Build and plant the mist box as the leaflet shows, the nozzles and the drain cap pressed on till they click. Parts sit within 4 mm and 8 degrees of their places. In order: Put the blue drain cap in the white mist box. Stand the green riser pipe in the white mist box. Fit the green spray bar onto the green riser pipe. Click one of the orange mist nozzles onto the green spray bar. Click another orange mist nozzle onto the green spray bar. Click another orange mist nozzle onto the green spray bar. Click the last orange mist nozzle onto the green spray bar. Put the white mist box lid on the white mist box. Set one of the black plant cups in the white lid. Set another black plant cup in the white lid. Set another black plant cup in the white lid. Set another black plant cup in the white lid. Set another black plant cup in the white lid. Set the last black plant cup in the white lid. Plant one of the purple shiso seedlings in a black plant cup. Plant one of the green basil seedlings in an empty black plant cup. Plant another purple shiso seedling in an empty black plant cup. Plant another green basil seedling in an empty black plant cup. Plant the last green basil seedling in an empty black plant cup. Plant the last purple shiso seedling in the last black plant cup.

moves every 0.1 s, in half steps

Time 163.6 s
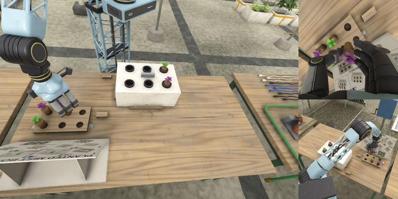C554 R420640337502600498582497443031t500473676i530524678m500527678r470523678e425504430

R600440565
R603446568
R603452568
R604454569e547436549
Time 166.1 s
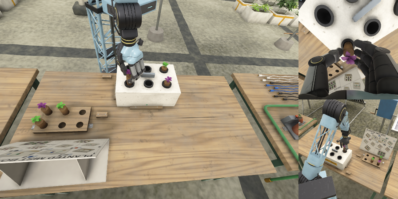C554 R488631381503600498582496443031t500473676i530524678m500527678r470523678e461473452

R501546501e505522473
R500532500e505514482
R499514501e503506492
R500504500e500500497
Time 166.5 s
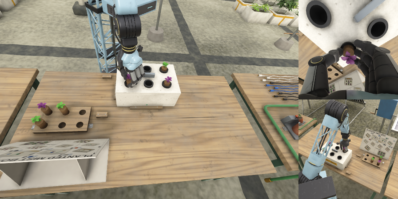C554 R488638381503600498582496443031t500473676i530524678m500527678r470523678e462476447

R500500500499500501500
hold
hold
R500498500t500502500m500496499
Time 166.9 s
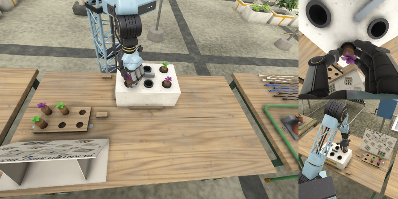C554 R488638381503600497582496443031t500473676i530524678m500527678r470523678e462476447

Rt500501500m500499500
R500498500t500499500m500501500
Ri500501500r500501500
Rt500499500i500502500m500501500r500502500
